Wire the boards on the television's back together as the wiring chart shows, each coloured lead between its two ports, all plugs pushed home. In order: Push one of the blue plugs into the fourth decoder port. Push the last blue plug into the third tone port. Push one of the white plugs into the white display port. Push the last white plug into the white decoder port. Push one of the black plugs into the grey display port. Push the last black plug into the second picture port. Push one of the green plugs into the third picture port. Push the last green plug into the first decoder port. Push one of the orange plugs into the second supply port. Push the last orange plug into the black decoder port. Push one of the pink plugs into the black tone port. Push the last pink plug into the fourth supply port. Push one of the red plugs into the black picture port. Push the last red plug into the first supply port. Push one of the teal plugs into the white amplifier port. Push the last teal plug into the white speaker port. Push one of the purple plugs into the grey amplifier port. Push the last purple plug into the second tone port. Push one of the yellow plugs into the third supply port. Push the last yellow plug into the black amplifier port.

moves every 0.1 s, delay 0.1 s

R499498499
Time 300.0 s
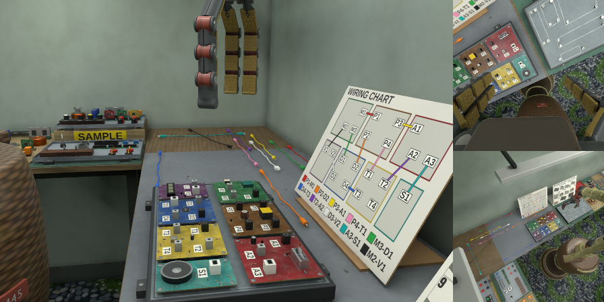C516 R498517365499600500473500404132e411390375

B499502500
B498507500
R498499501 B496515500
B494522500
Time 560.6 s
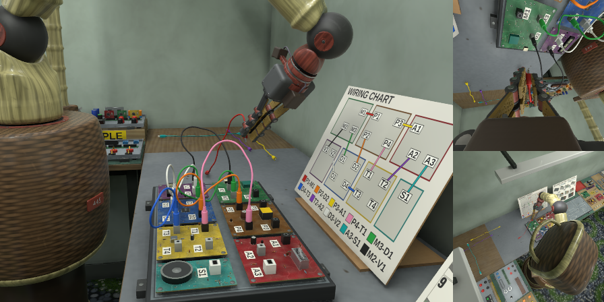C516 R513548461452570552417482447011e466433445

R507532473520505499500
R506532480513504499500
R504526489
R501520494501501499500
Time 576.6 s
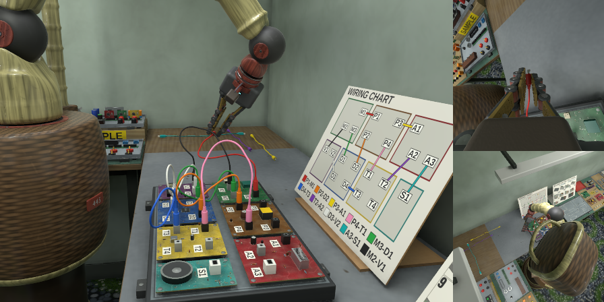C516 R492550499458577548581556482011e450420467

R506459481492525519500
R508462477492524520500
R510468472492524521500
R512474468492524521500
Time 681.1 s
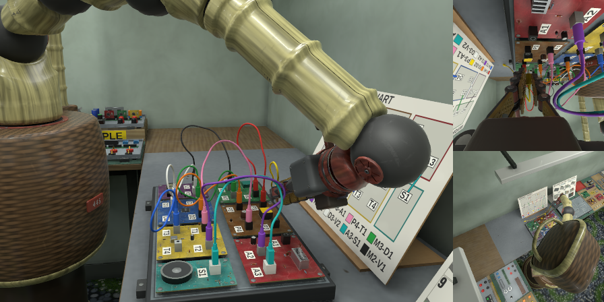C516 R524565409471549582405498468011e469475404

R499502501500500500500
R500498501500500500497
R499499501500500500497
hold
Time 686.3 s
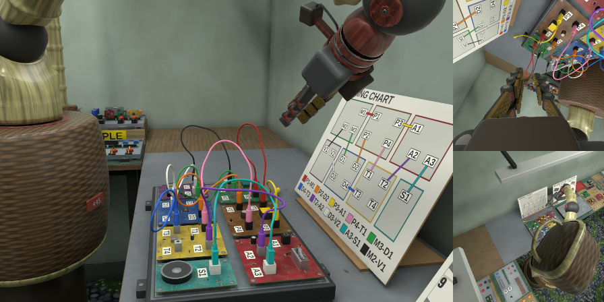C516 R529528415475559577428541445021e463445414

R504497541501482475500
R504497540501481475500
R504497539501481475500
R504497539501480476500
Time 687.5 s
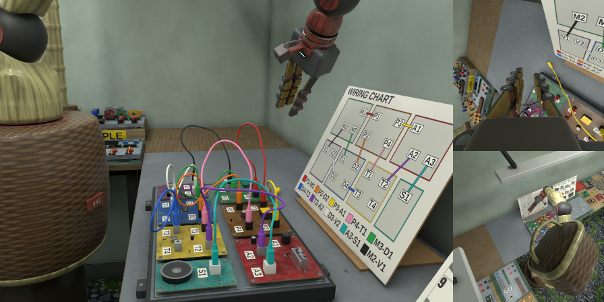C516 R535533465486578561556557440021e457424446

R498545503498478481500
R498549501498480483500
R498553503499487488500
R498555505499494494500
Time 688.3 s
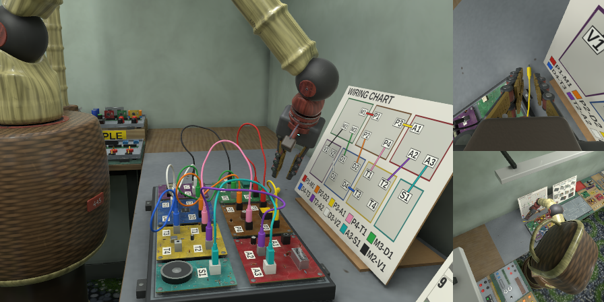C516 R535575473489584554589532468021e467443450

R498508505
hold
hold
hold
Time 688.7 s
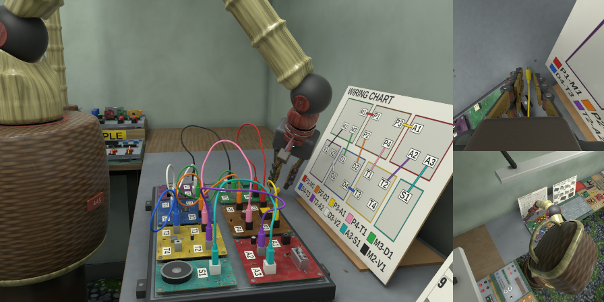C516 R534581476490584554589531468021e469446451

R499499500501499499500
R499501501502498498500
R498503501502498499500
R498503501
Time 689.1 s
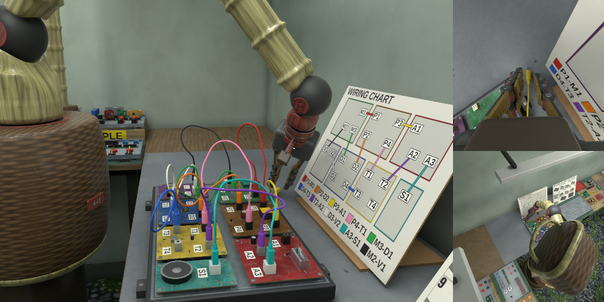C516 R534582476490583555590530470021e469447451

R498502501
R497502502
R497502502
R498502502
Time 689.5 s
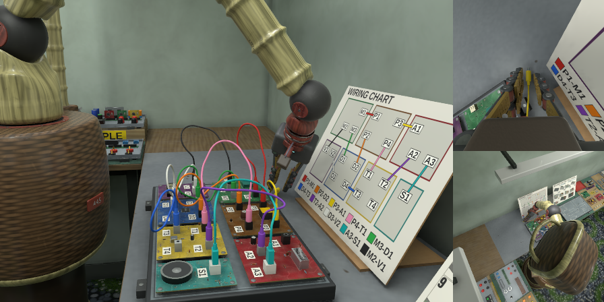C516 R533584477490583555591531471021e469448451

R499502502
R499502502
R499501502
R499501503
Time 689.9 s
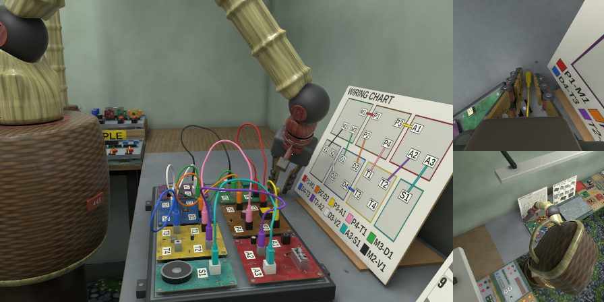C516 R533585478490583555590531471021e470449451

R499501503
R499501503
R499501503
R499498500
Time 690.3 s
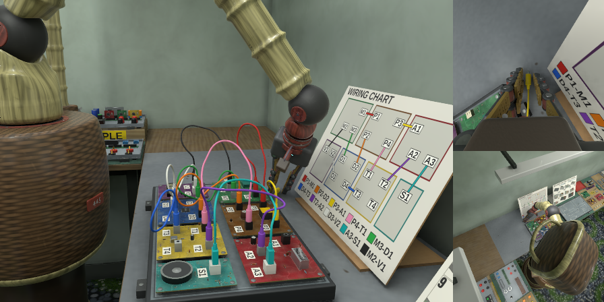C516 R533586479490583555591530470021e470450452

R498498499
hold
hold
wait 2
R498500499501500500486
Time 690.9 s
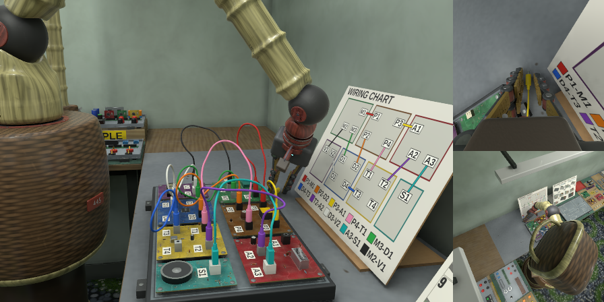C516 R533586479490583555591531471021e470450452

R498502499
hold
hold
hold
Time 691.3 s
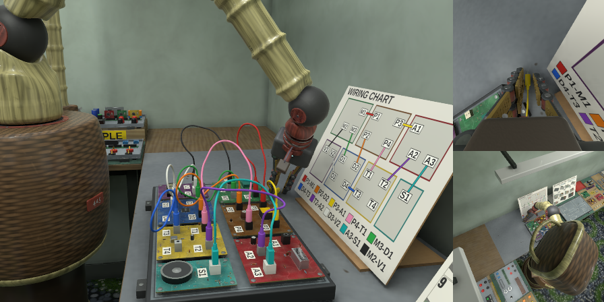C516 R534586479491582556591530471016e470450452

hold
hold
hold
R497490499
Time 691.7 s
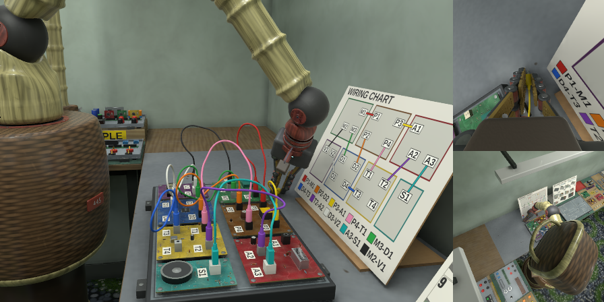C516 R534586479490582556591531471011e470451452

R497479497
R499466493500502501500
R498459489500505504500
R497453485501512510500
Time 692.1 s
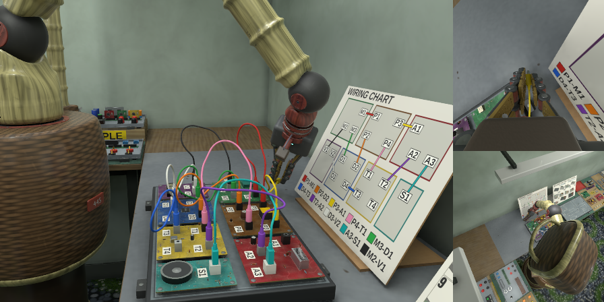C516 R533577477491582556589532468011e468445451

R497450481502518515500
R497451478502521517500
R497453478502521519500
R497454479502522520500
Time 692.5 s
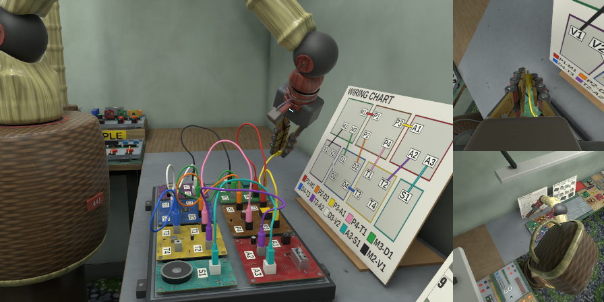C516 R532556469490579560569549447011e462434447

R498456480502523521500
R497458478502523521500
R496461475502522521500
R496467470502522522500
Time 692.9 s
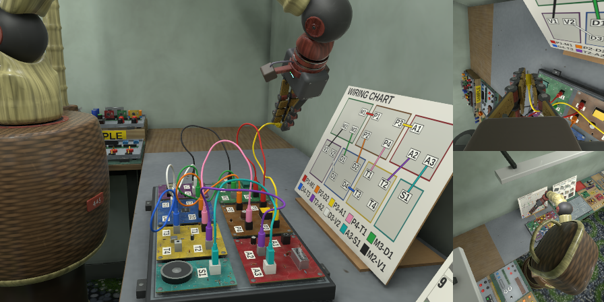C516 R531538460488574566529566431011e457427442

R495473466502522523500
R495481462502521523500
R495488459502521523500
R494493457501521523500
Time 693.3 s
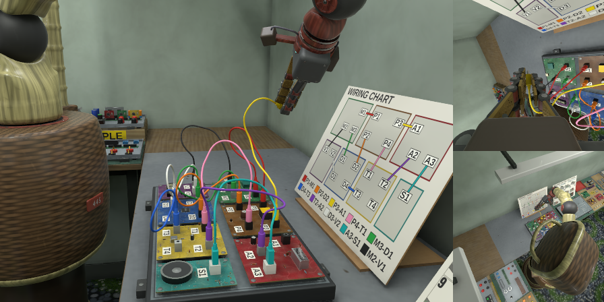C516 R530528444486568572482569430011e456426434

R494497457501520524500
R494499457501520524500
R494500456500520524500
R494500455500519524500
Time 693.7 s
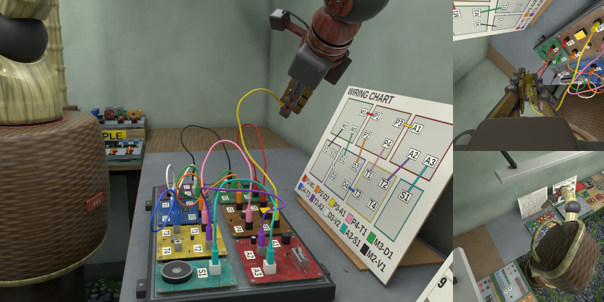C516 R528527425486563577439555443011e458433422

R493501455500518524500
R494505455500518523500
R494512456500517523500
R495527464501516523500
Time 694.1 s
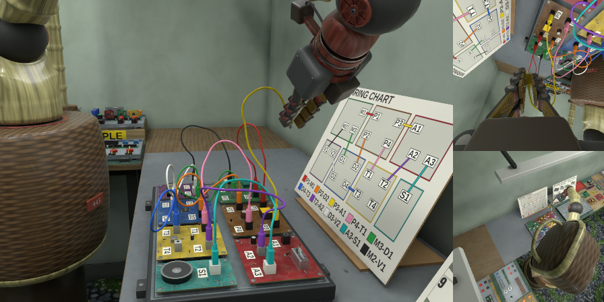C516 R526529405486558581411528465011e459443409

R496542474501515522500
R497553487500511517500
R499556496499507511500
R499552500499504505500
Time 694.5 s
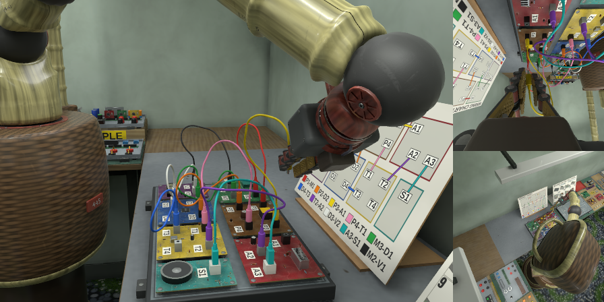C516 R525548394485552584402500483011e462463398

R499545501
R498534501
R499523501
R499511501
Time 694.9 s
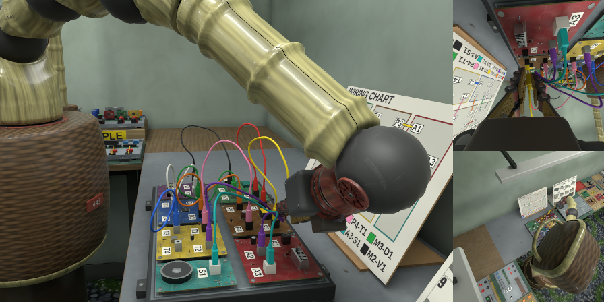C516 R524566393486552584401497485011e464478395

hold
hold
hold
hold
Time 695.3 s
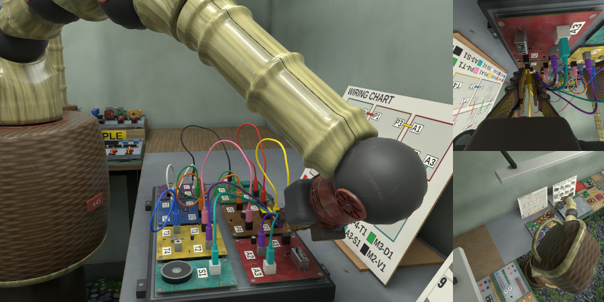C516 R524568393486553584401497485011e464480395

hold
R499498503
R500498504
hold
hold
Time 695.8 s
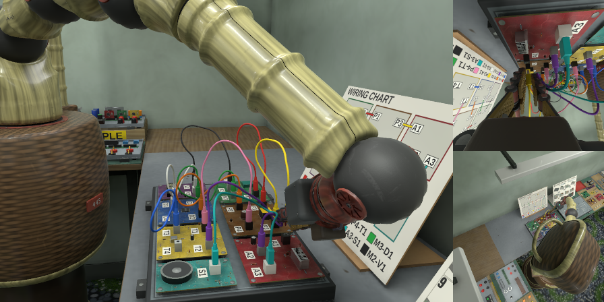C516 R525568394486552584401497485011e464480396

hold
R498499501
R499501501499500500500
R499503502498501500500
R500504502497501500500
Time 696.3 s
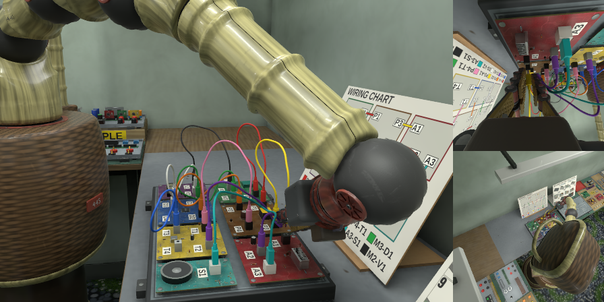C516 R525569394486553584401497485011e464480396

R499503501
R499503501
R499503501499500500500
R499503502
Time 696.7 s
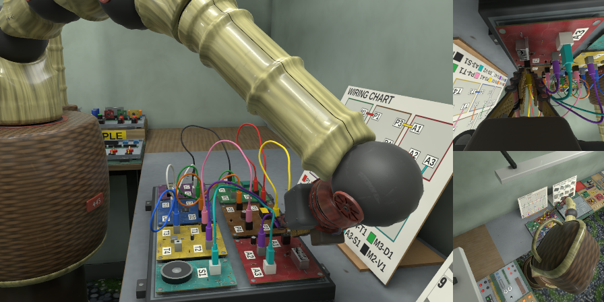C516 R525572394486555582401497486011e464480396

R499503502
R498504502
R498505502
R498506502
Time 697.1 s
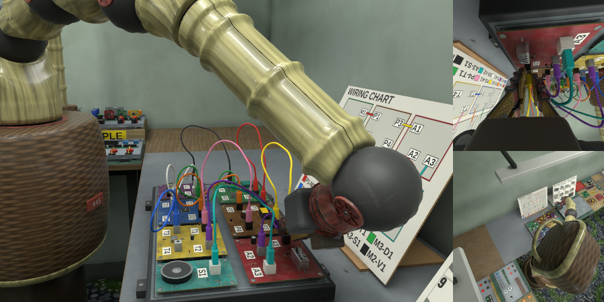C516 R525573394486555582401497486011e465481396

R499507502
R499508502
R498508502
hold
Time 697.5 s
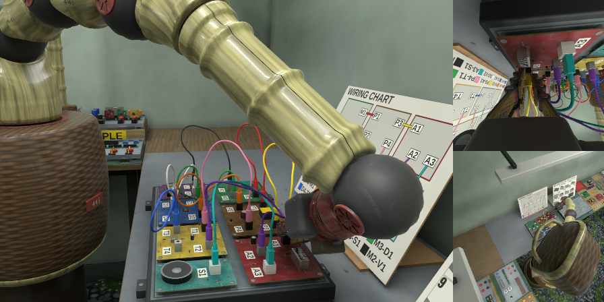C516 R525575394486555583401497486011e465484396

hold
hold
R498500502
R499499502499500500511
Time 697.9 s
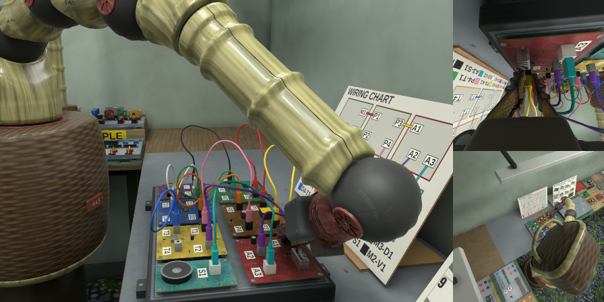C516 R525575394486555582401497486011e465484396

R499498501
hold
hold
R498498502500500500500
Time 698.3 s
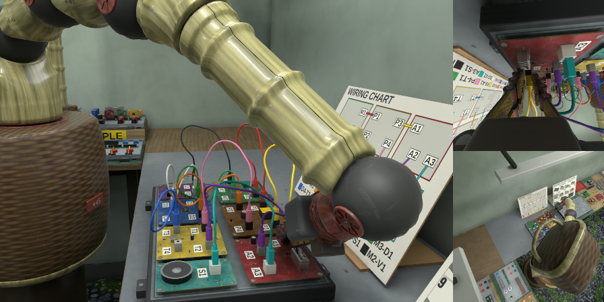C516 R525575393486555582401497486018e465483396

hold
R499497501
R500492496
R501486490
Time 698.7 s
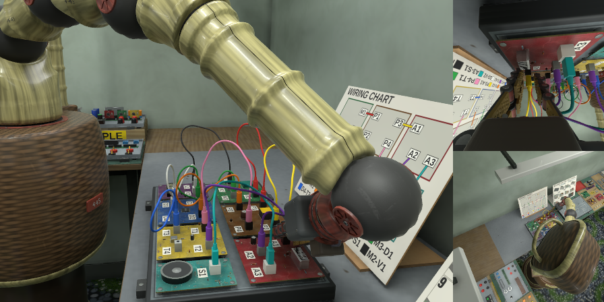C516 R525575393486555582401496486022e465483396

R501478484
R501468482
R501456487499500500500
R501447493496500500500
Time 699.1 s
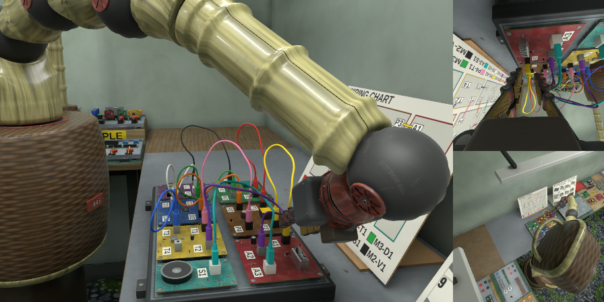C516 R526564386486556582401497486022e464483393

R500442499490499499500
R499441503485499498500
R498443505481499497500
R498446504480499497540
